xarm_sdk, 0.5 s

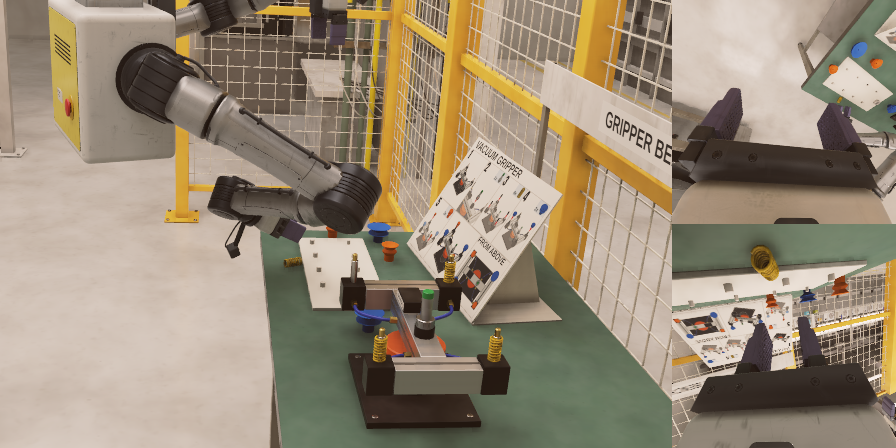R 354 -121 76, 86 3 -50, -3 100 0, 34. L 596 245 429, 0 0 -100, 0 -100 0, 94. Camera -401 -1733 740, 44 83 -34, 89 -45 6
right.set_servo_cartesian([354.0, -120.7, 75.7, 179.9, 59.8, -178.3])
right.set_gripper_position(309)
left.set_servo_cartesian([596.2, 245.0, 428.5, -180.0, 0.0, 0.0])
left.set_gripper_position(850)

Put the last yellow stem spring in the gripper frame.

right.set_servo_cartesian([354.0, -124.9, 56.8, 179.8, 59.6, -178.4])
left.set_servo_cartesian([596.3, 244.9, 428.7, -180.0, 0.0, 0.1])
